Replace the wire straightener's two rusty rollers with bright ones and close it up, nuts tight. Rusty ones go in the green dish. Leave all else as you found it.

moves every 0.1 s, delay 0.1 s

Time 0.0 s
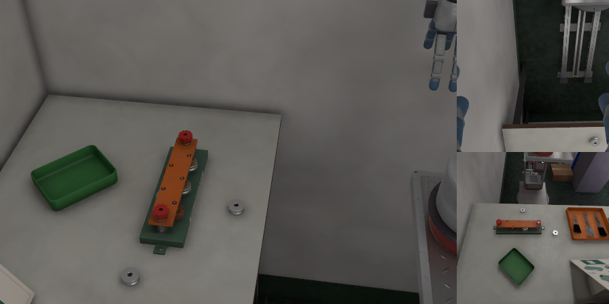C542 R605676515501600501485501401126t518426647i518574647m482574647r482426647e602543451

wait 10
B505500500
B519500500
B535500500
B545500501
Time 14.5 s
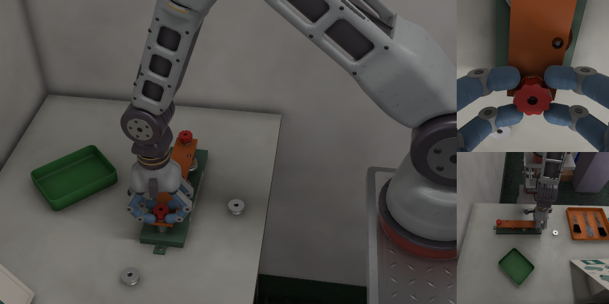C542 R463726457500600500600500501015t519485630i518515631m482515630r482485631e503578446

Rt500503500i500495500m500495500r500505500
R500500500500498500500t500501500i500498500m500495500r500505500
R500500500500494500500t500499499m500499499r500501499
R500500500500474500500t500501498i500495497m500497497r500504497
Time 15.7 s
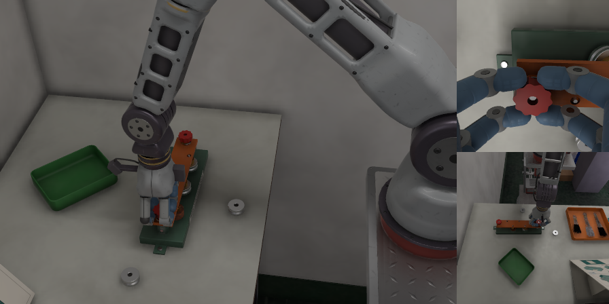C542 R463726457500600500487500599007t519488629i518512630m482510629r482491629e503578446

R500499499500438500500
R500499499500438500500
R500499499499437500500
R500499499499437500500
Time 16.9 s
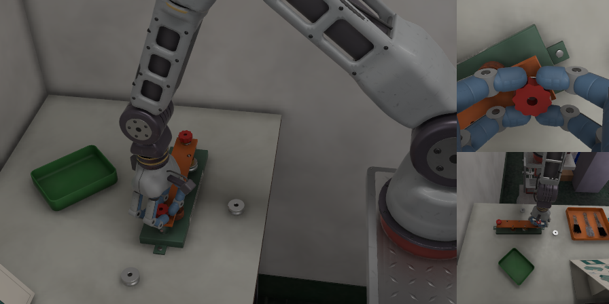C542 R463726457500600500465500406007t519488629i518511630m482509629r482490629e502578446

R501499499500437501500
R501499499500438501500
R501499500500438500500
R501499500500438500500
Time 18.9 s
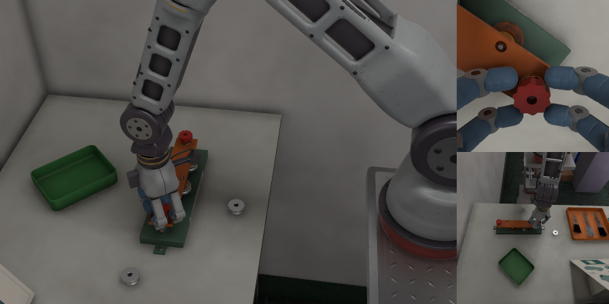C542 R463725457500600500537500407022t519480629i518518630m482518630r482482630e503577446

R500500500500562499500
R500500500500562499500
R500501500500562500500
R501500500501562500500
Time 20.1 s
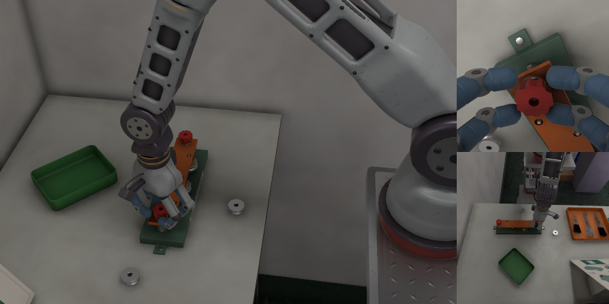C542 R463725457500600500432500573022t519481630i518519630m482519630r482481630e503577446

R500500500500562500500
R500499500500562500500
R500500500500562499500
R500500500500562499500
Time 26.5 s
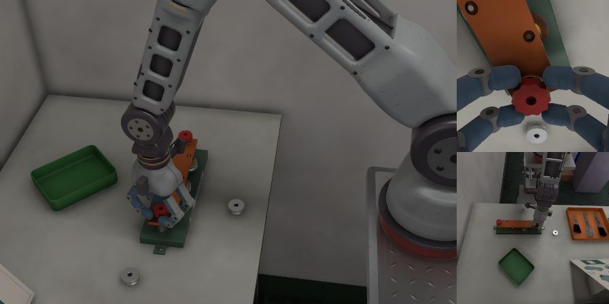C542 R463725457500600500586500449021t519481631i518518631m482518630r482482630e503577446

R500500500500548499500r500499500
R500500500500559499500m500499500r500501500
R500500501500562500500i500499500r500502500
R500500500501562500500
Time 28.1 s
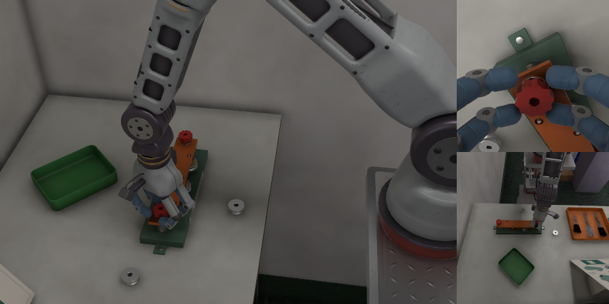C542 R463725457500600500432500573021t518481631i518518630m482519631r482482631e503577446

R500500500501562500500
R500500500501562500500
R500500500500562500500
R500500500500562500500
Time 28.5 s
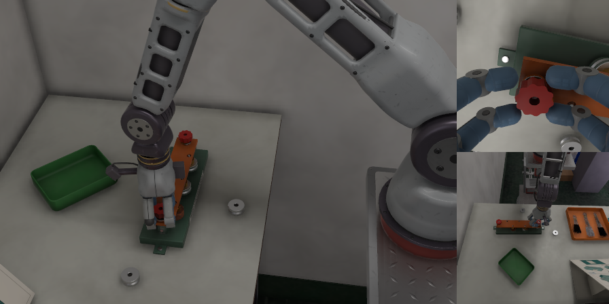C542 R463725457500600500513500599021t518481631i518518630m482519631r482482631e503577446

R500500500500562500500
R500500500500562499500
R500500500500562499500
R500500500501562500500
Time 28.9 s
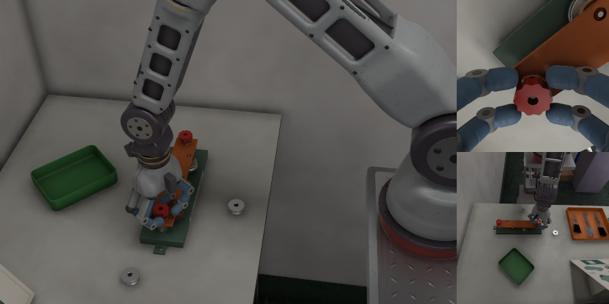C542 R463725457500600500579500561021t518481631i518518630m482519631r482482631e503577446

R500500500501558500500
R500500500500537500500
R500500500500515500500
hold
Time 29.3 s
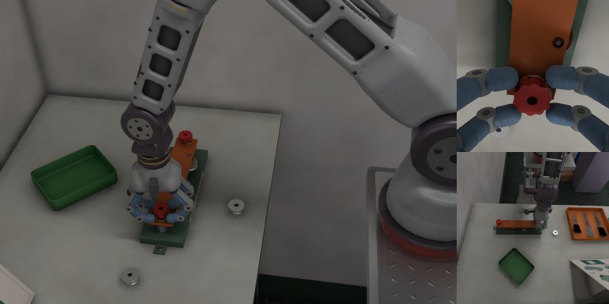C542 R463725457500600500600500500021t518481631i518518630m482519631r482482631e503577446

hold
R500500500500499500500t500502500i500498500m500498500r500502500
R500500500500498500500t500505500i500495500m500495500r500505500
R500500500500497499500
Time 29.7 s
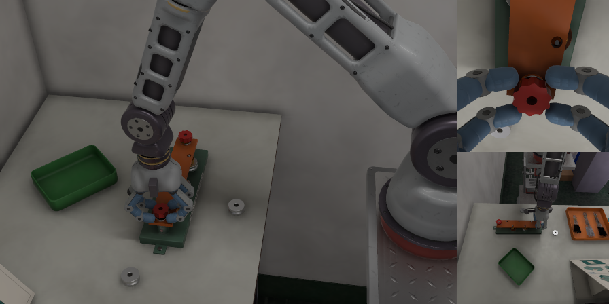C542 R463725457500600500600500501018t518483631i518517631m482517631r482483631e503577446

R500500500500497499500t500504500i500495500m500495500r500505500
R500500500500498500500t500498500i500495500m500495500r500505500
R500500500500494501500i500499500m500495500r500505500
R500500500499474500500i500501500m500495500r500500499
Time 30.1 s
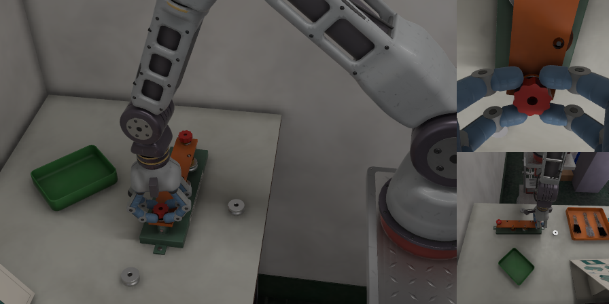C542 R463725457500600500600500506013t518484631i518513631m482512631r482488631e503577446

R500500500499452500500t500501499i500498499m500499499r500501499
R500500500500441500500t500505498i500493497m500496497r500505497
R499499500500438501500t500507497i500489495m500494496r500509496
R499500500500438500500t500507496i500488493m500492494r500510494
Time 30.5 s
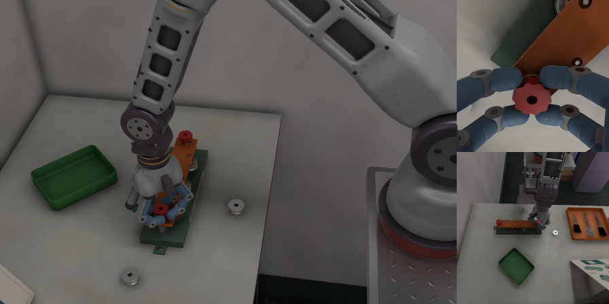C542 R463725457500600500568500573011t518486630i518513631m482509630r482491629e503577446

R499499500499438500500i500488493m500492495r500508496
R499499500499438500500t500506497i500487493m500491495r500508496
R499499500499438501500i500488494m500492496r500508496
R499499499500437501500i500488494
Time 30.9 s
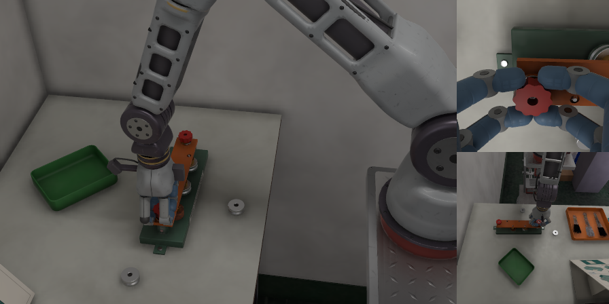C542 R463725458500600500487500599009t518487629i518512630m482507629r482492629e503577446

R499498499500437501500t500506497i500487494m500492496r500509496
R499499499500438500500
R499499499500438500500
R499499499500438500500
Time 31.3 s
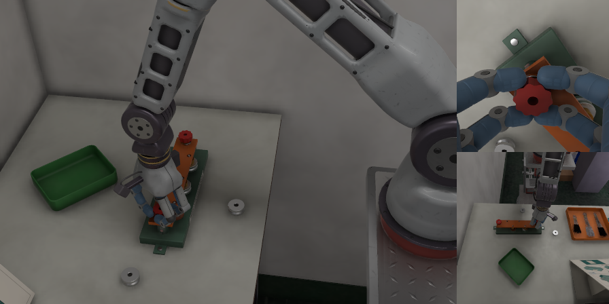C542 R463725458500600500415500552008t518488630i518511631m482508629r482492629e503577446

R500499498500438500500
R500499498500438500500
R500499498500438500500
R500499498500438500500
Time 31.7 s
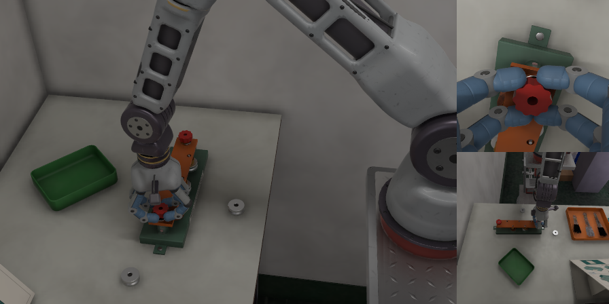C542 R463725458499600500406499467008t518488630i518511631m482507629r482492630e503577446

R501499498500437500500
R501499498500437500500
R501499499500438500500
R501499499500438500500
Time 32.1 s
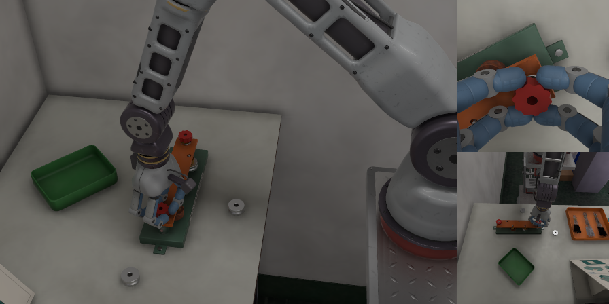C542 R463725457500600500466500406008t518487630i518511631m482507629r482492630e503577446

R501499499500438500500
R501499499500438500500
R501499499500438500500
R501499500500438500500
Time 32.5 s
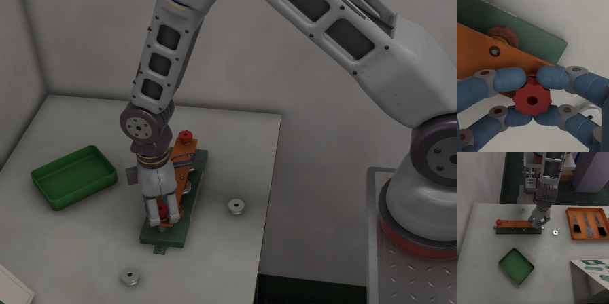C542 R463725457500600500551500414008t518487630i518511631m482507629r482492630e503577446

R501499500500442500500
R501499500500462500500
hold
R500499500500497500500
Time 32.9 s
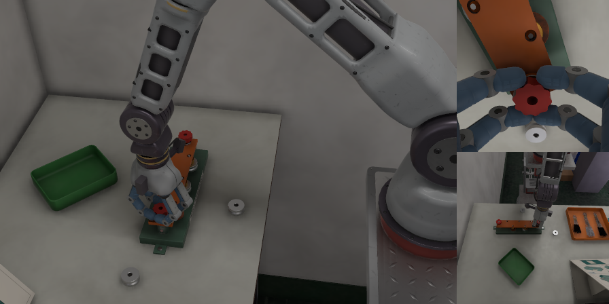C542 R463725457500600500589500454008t518487630i518511631m482507629r482492630e503577446

hold
Rt500506497i500489494m500493496r500508496
Rt500505498i500490495m500494497r500507497
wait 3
R500499500
hold
hold
R500499500500501500500t500504498i500492496m500495497r500506497
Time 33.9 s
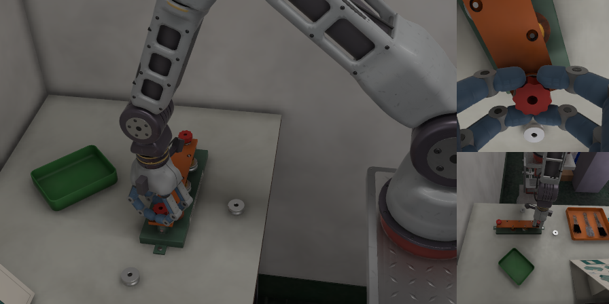C542 R463725457500600500589500455008t518487631i518511631m482507630r482492630e503577446

R500499500500502500500t500500499i500498498m500502499r500499499
R500499500500503500500t500496500i500505499m500509500r500492500
Rt500495500i500507499m500510500r500490500
R500499500500502500500t500495500i500507499m500510501r500490501
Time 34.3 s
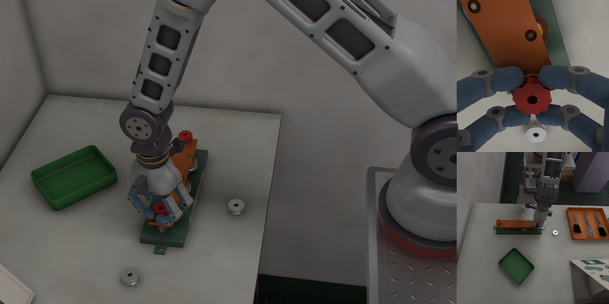C542 R463725457500600500588500452014t518485631i518514631m482512630r482488630e503577446

R500500500500506500500t500497500
R500500500500526500500t500499500i500501500m500502500r500498500
R500500500500548500500
R500500500500560500500t500501500r500501500
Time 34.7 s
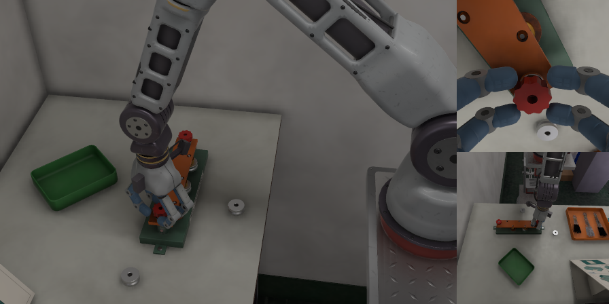C542 R463724457500600500573500432022t518481631i518519631m482519631r482481631e503577446

R500500500500562500500
R501500500500562500500
R500500500500562500500
R500500500500562499500
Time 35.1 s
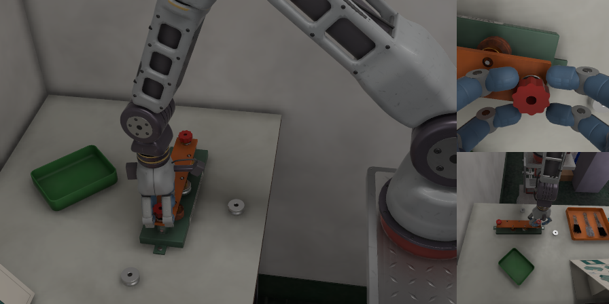C542 R463724457500600500483500401021t518482631i518519631m482519630r482482631e503577446

R500500500500562499500
R500500500500562500500
R500500500501562500500
R500500501500562500500
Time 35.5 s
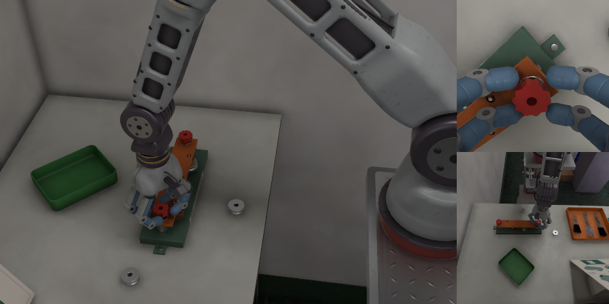C542 R463724457500600500413500451021t518482631i518519631m482519630r482482631e503577446

R500500500500562500500
R500500500500562499500
R500500500500562499500
R500500500500562500500
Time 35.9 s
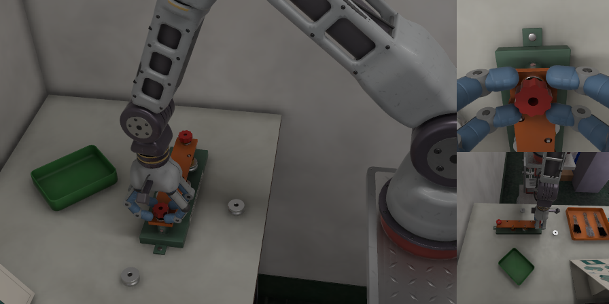C542 R463724457500600500407500536021t518482631i518519631m482519630r482482631e503577446

R500500500501562500500
R500500500501562500500
R500500500500562500500
R500500500500562500500
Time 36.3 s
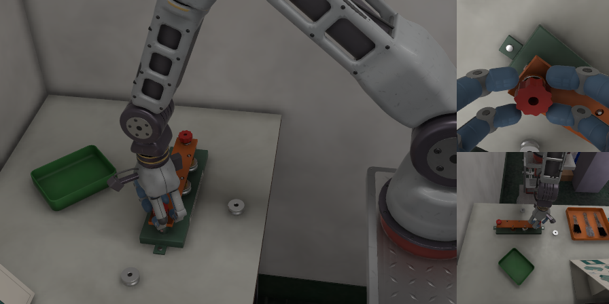C542 R463724457500600500469500595021t518482631i518519631m482519630r482482631e503577446

R500500500500562500500
R500500500500562499500
R500500500500562499500
R500500500501562500500
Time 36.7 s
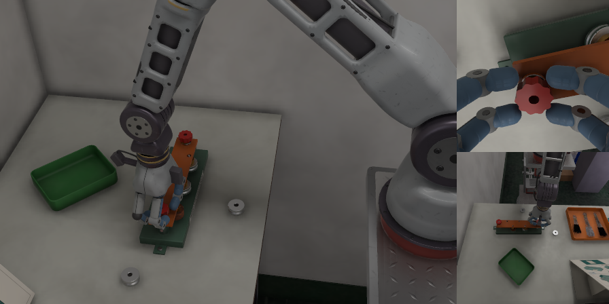C542 R463724457500600500554500584021t518482631i518519631m482519630r482482631e503577446

R501500500501562500500
R500500500500562500500
R500501500500558500500
R500500500500537500500
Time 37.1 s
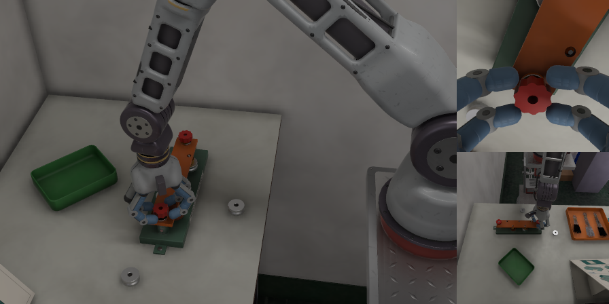C542 R463725457500600500599500513021t518482631i518519631m482519630r482482631e503577446

R500500500500515500500
hold
hold
hold
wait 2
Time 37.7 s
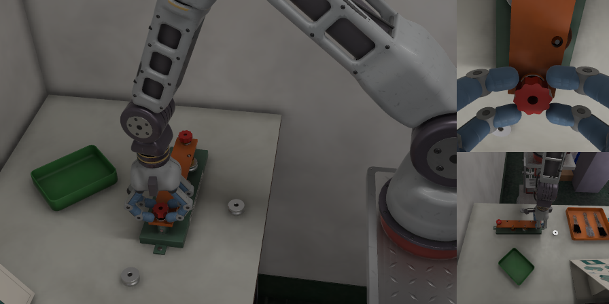C542 R463725457500600500600500500021t518482631i518519631m482519630r482482631e503577446

R500501500
hold
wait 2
R500500500500499499500t500503500i500497500m500497500r500503500
R500500500500498499500t500505500i500495500m500495500r500505500
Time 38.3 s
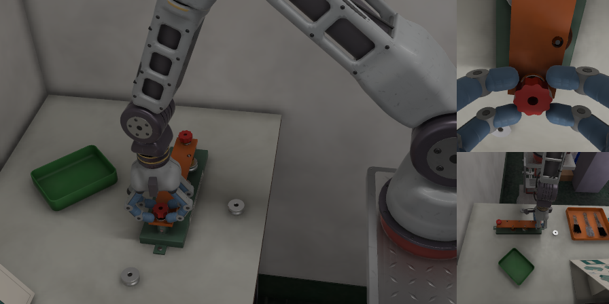C542 R463725457500600500600500500020t518482631i518518631m482518630r482482631e503577446

R500500500500497500500i500495500r500505500
Rt500503500i500495500m500495500r500505500
R500500500500498500500t500498500i500495500m500495500r500505500
R500500500500494500500i500500499m500495500r500505500
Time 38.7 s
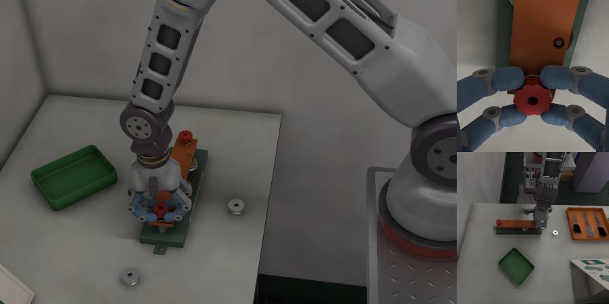C542 R463725457500600500600500504012t518486631i518513631m482513631r482488631e503577446

R500500499500474500500t500499500i500499500m500499500r500501500
R500500500500452500500t500503498i500495497m500497498r500504497
R500500500500440500500t500506497i500491496m500494496r500507495
R500500500499438501500t500506497i500490495m500493496r500508495
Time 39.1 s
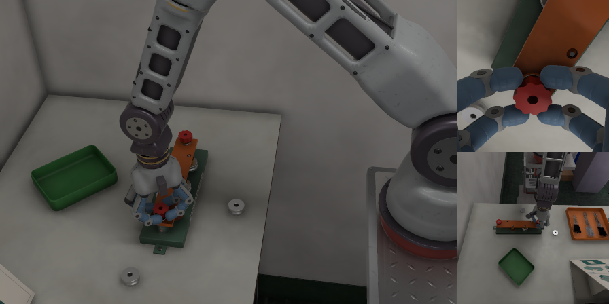C542 R463725457501600500582499557011t518486630i518513631m482510630r482490630e503577446

R499499500499438501500i500490495
R499499500500438500500t500505497i500489494m500493496r500507496
R499499500500438500500m500494496
R499499500500438500500r500506497
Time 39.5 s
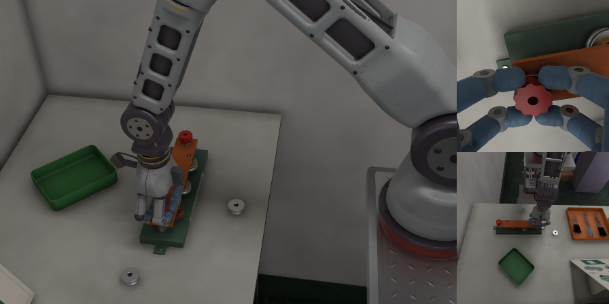C542 R463725457500600500508499600009t518487629i518512630m482509629r482492629e503577446

R499499500499438501500
R499499499499438500500
R499499499500438500500m500494497
R499499499500437500500
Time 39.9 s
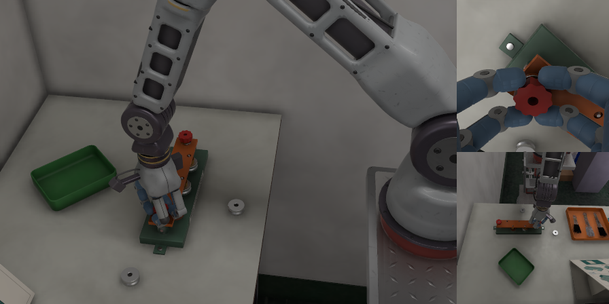C542 R463725458500600500428500570009t518487629i518512630m482508629r482492629e503577446

R499499499500438500500
R500499499500438500500
R500499498500438500500
R500499498499438500500
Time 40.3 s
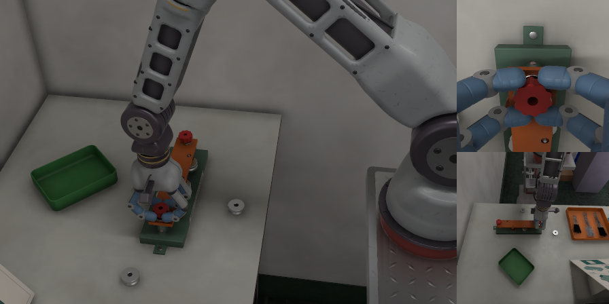C542 R463725458500600500401500488009t518487629i518512630m482508629r482492629e503577446

R500499498499438500500
R501499498500438500500t500507497i500488494m500493496r500508497
R501499499500438500500
R501499499500437500500
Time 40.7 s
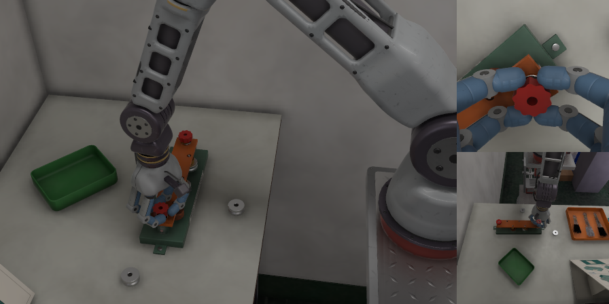C542 R463725458500600500446500416008t518487630i518511630m482508629r482492630e503577446

R501499499500437500500
R501499499500438500500
R501499499500438500500
R501499499500438500500
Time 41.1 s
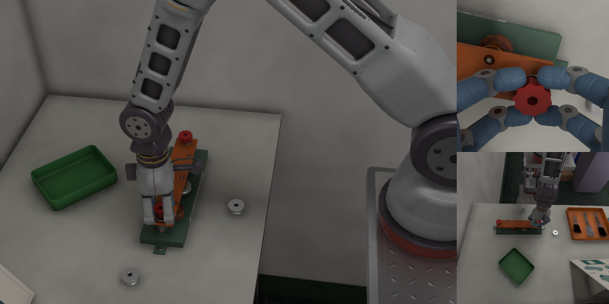C542 R463725457500600500521500402008t518488630i518511630m482508629r482492630e503577446

R501500500499438500500
R500500500499442500500
R500498500500463500500
R500497500500485501500
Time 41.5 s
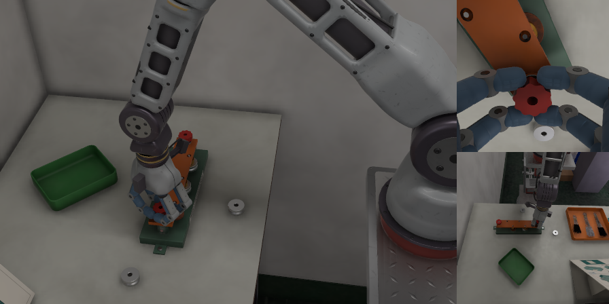C542 R463724457501600500588499452008t518488630i518511630m482508629r482492630e503577446

hold
R500500500500500500500
hold
hold
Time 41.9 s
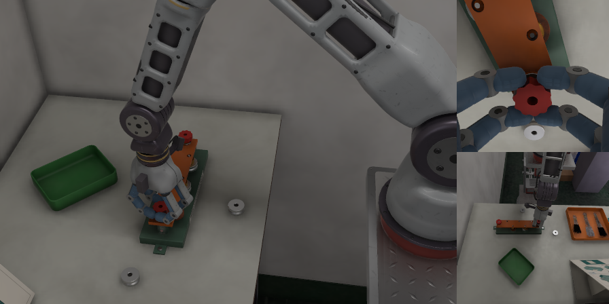C542 R463724457500600500589500455008t518488630i518511630m482508629r482492630e504576446

R500495500
R500490502500501500500
R497487510500505500500
R492488520500510500500
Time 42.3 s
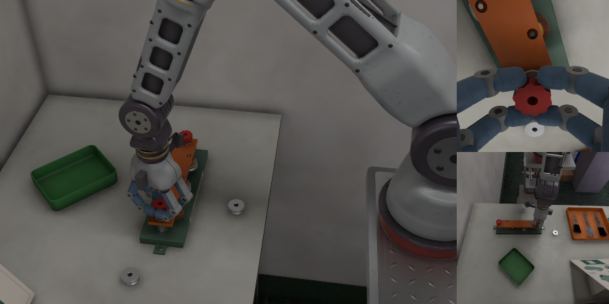C542 R463721458500600500589500454008t518488630i518511630m482508629r482492630e505575446

R486494534500518500500
R481502545500525500500
R479510552500530500500
R480514552500532500500i500488493m500493497r500506497
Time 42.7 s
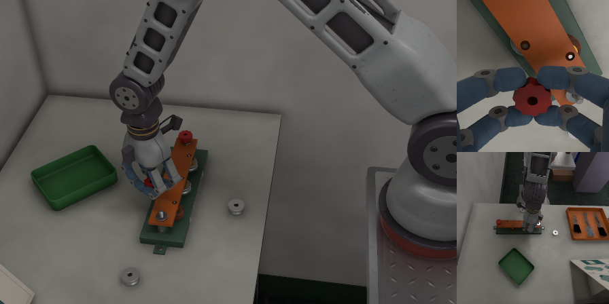C542 R457720473500600500572500430008t518488630i518511630m482508629r482492630e505577453

R480518551500533500500
R480522548501533500500
R483526543501530500500
R486528536500525500500
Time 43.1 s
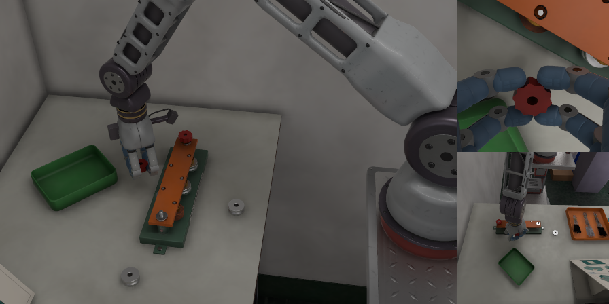C542 R448729496501600500528499404008t518488630i518511630m482508629r482492630e500593468

R490528526500518500500
R494527515501513500500
R498521506
R499514502
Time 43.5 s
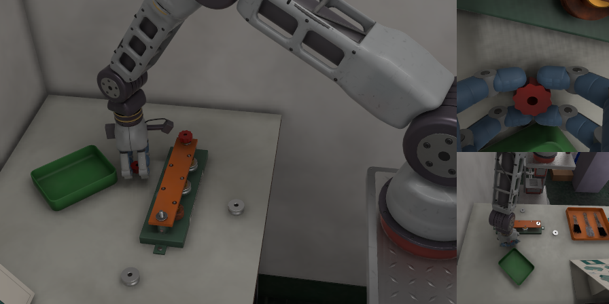C542 R445740503501600500508500400008t518488630i518511630m482508629r482492630e496604473

R500506500500500501500
hold
hold
hold
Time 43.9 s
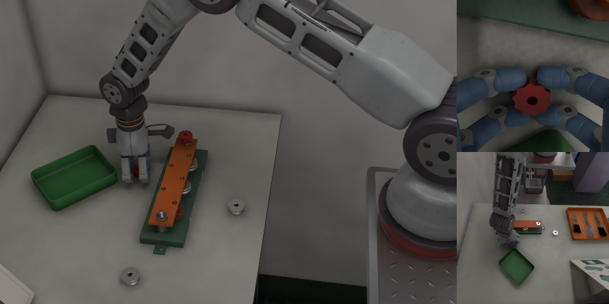C542 R445742503500600500507500400008t518488630i518511630m482508629r482492630e496605474

Rt500505497i500490494m500495497r500505498
Rt500502499i500496498m500498499r500502499
R500499500t500499500i500500501m500501500r500500499
Ri500501500r500499500
Rt500499500m500501500
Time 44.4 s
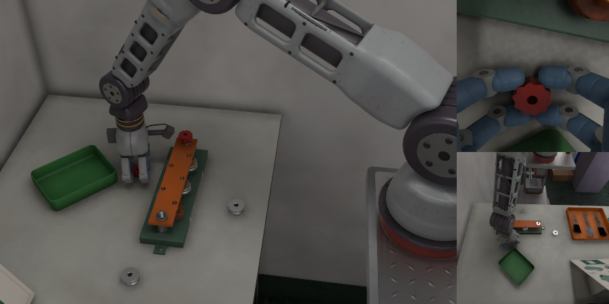C542 R445741503500600500508500400011t518486630i518513631m482509630r482491630e496605474

Ri500500499r500499500
Rt500497499i500502499m500503500r500497500
R500499500t500493499i500507499m500510500r500490500
R500491500t500489501i500511499m500516500r500485500
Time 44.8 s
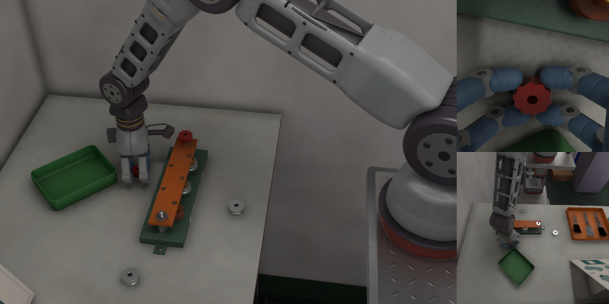C542 R445741503500600500508500400017t518482630i518516630m482512630r482487630e496605474

R500482498500499500500t500490501m500513500r500486500
R503473490500493500500t500497500i500504500m500506500r500494500
R506469479500485500500t500502500m500501501
R512469464500475500500i500499501
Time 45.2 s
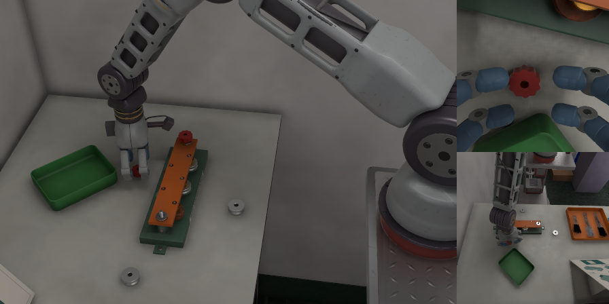C542 R446732499500600500518500402032t518475630i518523630m482524630r482476630e499596470

R515472453500468500500
R518477445500464500500r500501501
R519483443500463499500
R519488443500464499500
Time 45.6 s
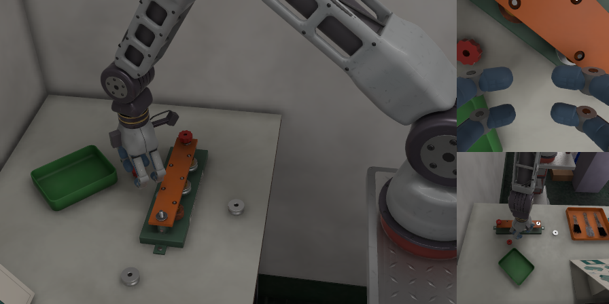C542 R453722478500600500562500422030t518477631i518523631m482523631r482477631e503582457

R518492446499467500500
R515496453499473500500
R512500462500480500500
R509503473500487499500
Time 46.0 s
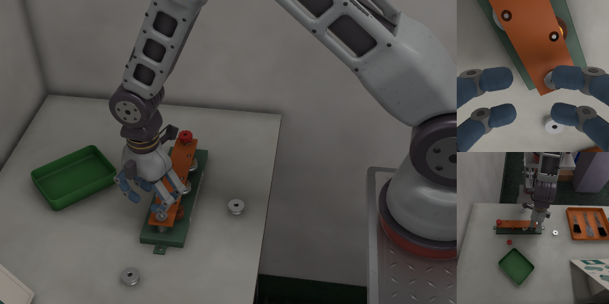C542 R459720458500600501588500452030t518477631i518523631m482523631r482477631e505575445

R506503482499492500500
R503503491499496500500
hold
hold
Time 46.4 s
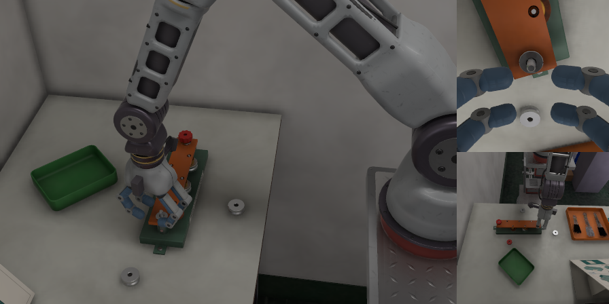C542 R461721453500600500591500459030t518477631i518523631m482523631r482477631e504575443

hold
R499503500
R499506500
R499511500
R500514500
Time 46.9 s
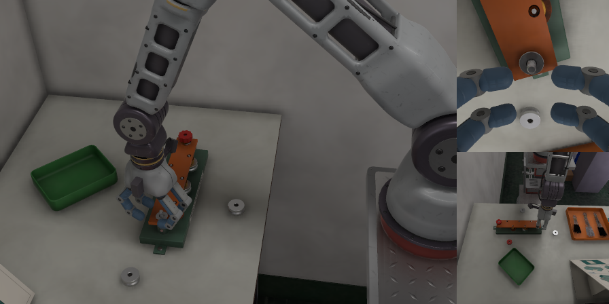C542 R461723453500600500591500459030t518477631i518523631m482523631r482477631e503576443

R500515500
R500512500
hold
R500502500
